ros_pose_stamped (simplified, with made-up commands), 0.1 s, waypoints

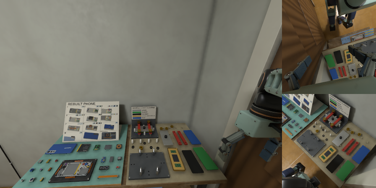R 267 -232 263, 0 0 -100, 0 100 0, 138. Base. Head 0 20. Camera 13 134 603, 94 0 -34, 0 -100 0
pose: {position: {x: 0.2674, y: -0.2318, z: 0.2632}, orientation: {x: 0.000, y: -1.000, z: 0.000, w: 0.001}}
gripper: {position: 0.1380}
base: {forward: 0.0000, left: 0.0000, turn_left: 0.000}
head: {pan: 0.000, tilt: 0.350}

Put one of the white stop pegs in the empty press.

pose: {position: {x: 0.2676, y: -0.2314, z: 0.2632}, orientation: {x: 0.000, y: -1.000, z: 0.000, w: 0.000}}
base: {forward: 0.0453, left: -0.0285, turn_left: 0.108}
